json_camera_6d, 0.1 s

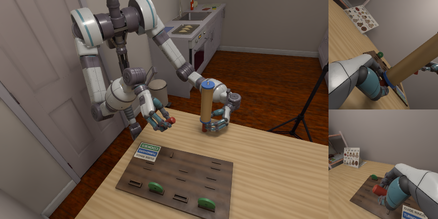R 11 55 772, 70 62 37, -21 66 -72, 23, tips 22 36 153, 34 80 155, 10 80 154. L 237 73 973, -96 29 -2, -20 -62 76, 23, tips 21 -36 153, 29 -80 155, 5 -80 155. Base. Camera 773, -11 -76 -64
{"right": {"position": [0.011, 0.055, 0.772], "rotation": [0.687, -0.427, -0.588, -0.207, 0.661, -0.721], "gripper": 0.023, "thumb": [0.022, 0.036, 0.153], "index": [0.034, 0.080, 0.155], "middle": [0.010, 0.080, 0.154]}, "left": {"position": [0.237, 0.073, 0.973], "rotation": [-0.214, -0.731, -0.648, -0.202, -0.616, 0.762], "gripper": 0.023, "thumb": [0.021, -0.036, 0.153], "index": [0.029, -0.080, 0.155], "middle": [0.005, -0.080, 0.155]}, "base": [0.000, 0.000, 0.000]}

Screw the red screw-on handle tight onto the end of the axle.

{"right": {"position": [0.033, 0.017, 0.762], "rotation": [0.569, -0.532, -0.627, -0.157, 0.678, -0.718], "gripper": 0.008, "thumb": [0.025, 0.069, 0.140], "index": [0.031, 0.062, 0.149], "middle": [0.008, 0.063, 0.147]}, "left": {"position": [0.237, 0.074, 0.974], "rotation": [-0.215, -0.729, -0.650, -0.203, -0.618, 0.760], "gripper": 0.008, "thumb": [0.024, -0.072, 0.139], "index": [0.029, -0.055, 0.145], "middle": [0.007, -0.068, 0.150]}, "base": [0.000, 0.000, 0.000]}
